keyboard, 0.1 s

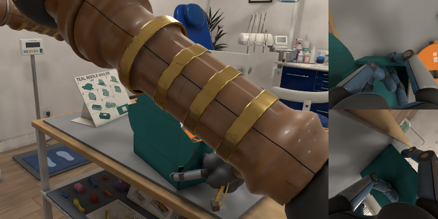R 109 429 806, -49 45 74, -25 -89 38, 87, tips 0 34 114, 78 0 179, 0 140 161, -72 1 179. L -34 430 1037, -24 94 25, 25 -19 95, 36, tips 0 28 179, -26 0 113, 0 -28 186, -28 -2 186. Base. Camera 1308, 1 29 96, 100 -3 0

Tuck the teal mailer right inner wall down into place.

L> x19 middle 0 18 -5 ring 15 0 -5
